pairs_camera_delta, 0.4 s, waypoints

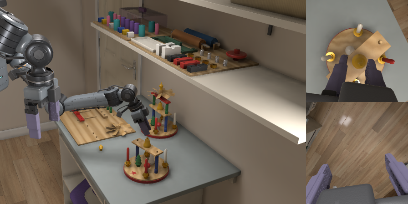R -294 62 962, -4 91 41, -23 39 -89, 94. L -28 137 1704, 40 86 33, -13 40 -91, 33. Base. Camera 1043, 4 -91 -41

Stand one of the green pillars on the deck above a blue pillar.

R: position x=+0 y=+0 z=+0 | L: position x=-51 y=-52 z=+123 rotation rx=+1.7 ry=-9.5 rz=-4.2 | base forward=+0 left=+0 turn_left=+0.0
